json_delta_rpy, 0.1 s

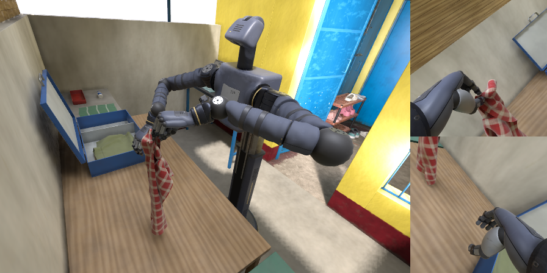R 480 -172 181, -1 0 -100, 94 33 -1, 50, tips 15 14 125, 21 79 126, 4 79 125, -13 80 121, -28 82 109. L 531 157 455, 49 -19 -85, -80 30 -52, 0, tips 16 -40 123, 17 -55 125, 7 -45 63, -10 -43 56, -22 -42 51. Base. Camera 714 687 806, -49 -70 -52, -84 53 7

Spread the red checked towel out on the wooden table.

{"left": {"position": {"x": 7.2, "y": -5.4, "z": 16.1}, "rotation": {"roll": -0.1, "pitch": -1.0, "yaw": -0.2}}}
